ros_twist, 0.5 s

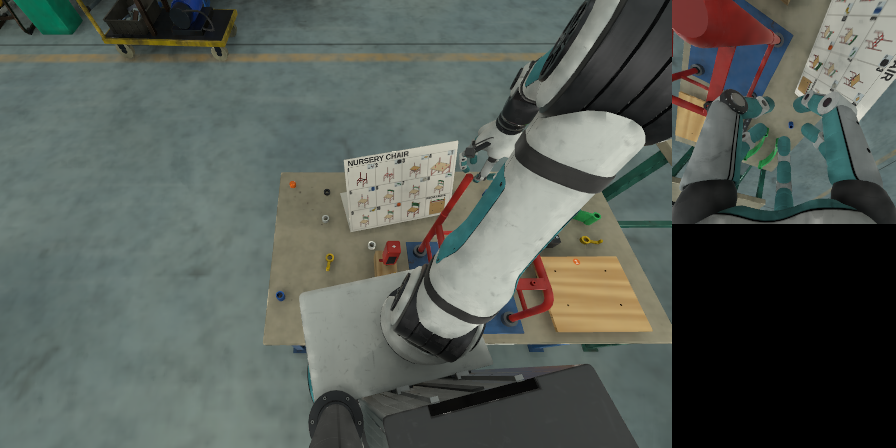R 406 -309 420, -1 -1 -100, 81 -58 0, 47, tips 0 -32 147, 30 -10 147, 19 25 147, -18 25 147, -30 -10 147. Base. Head -12 62. Camera 4 172 1033, 46 -10 -88, -21 -98 0

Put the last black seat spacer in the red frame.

twist: {linear: {x: 0.198, y: 0.140, z: 0.002}, angular: {x: 0.00, y: 0.00, z: -0.21}}
gripper: {position: 0.050}
thumb: {thumb_x: 0.000, thumb_y: -0.003, thumb_z: 0.000}
index: {index_x: 0.002, index_y: -0.002, index_z: 0.000}
middle: {middle_x: 0.002, middle_y: 0.004, middle_z: 0.000}
ring: {ring_x: -0.002, ring_y: 0.002, ring_z: 0.000}
little: {little_x: -0.002, little_y: 0.000, little_z: 0.000}
cmd_vel: {linear: {x: 0.000, y: 0.000}, angular: {z: 0.000}}
head: {pan: 0.00, tilt: 0.00}
